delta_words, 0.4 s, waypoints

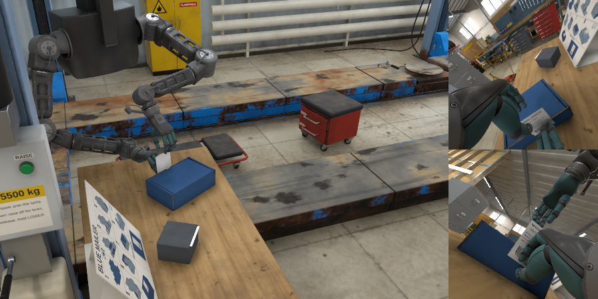R -256 1013 1527, 56 61 -56, 43 -79 -44, 14, tips 15 32 125, 21 61 125, 4 62 125, -12 62 121. L -244 882 1509, 1 100 1, -74 0 67, 33, tips 15 -24 124, 21 -72 125, 4 -72 125, -13 -72 122. Base. Camera 1879, 0 51 86, 100 -1 0

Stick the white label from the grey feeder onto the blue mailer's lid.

R left 1 close 1t500500499i500500500m500499500r500500500 L left 1 down 25 near 3 tipaway 1 ccw 1 tipright 1 close 1t500501500i500502500m500501501r500501500 B500500500
